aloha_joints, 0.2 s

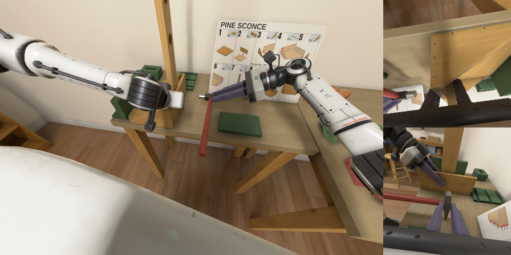R joints 70 13 -59 53 -66 74 -71, 565 76 81, -14 86 -50, 99 16 0, 20. L joints 108 53 -119 133 40 -76 -79, 509 234 56, 71 13 -69, -17 99 0, 29. Torso joints 291. Base. Head 20 52. Camera 140 25 413, 58 21 -79, 34 -94 0
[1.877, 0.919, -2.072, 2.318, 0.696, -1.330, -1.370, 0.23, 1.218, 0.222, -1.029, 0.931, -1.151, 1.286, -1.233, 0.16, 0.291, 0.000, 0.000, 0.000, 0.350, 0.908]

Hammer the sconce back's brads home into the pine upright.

[1.873, 0.939, -2.080, 2.309, 0.706, -1.301, -1.391, 0.00, 1.226, 0.164, -1.048, 0.937, -1.171, 1.240, -1.180, 0.00, 0.291, 0.000, 0.000, 0.000, 0.348, 0.908]
